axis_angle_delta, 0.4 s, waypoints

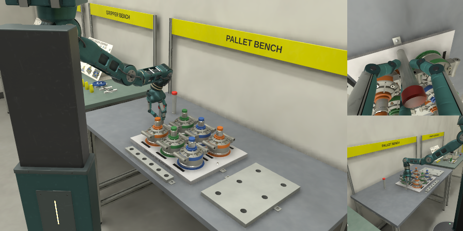R 488 -325 81, -2 -23 -97, -6 -97 23, 23, tips 0 -19 154, 17 10 154, -18 10 154. Base. Camera -1010 -385 764, 91 0 -41, 1 -100 2

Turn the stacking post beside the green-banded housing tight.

position: 0.0 -0.1 -0.1; rotation: 0.00 -0.01 -1.00 46.4; gripper: 0.5; thumb: 0.0 2.3 -1.4; index: -2.9 -1.7 -2.1; middle: 3.1 -1.8 -2.2
base: 0.0 0.0 0.0
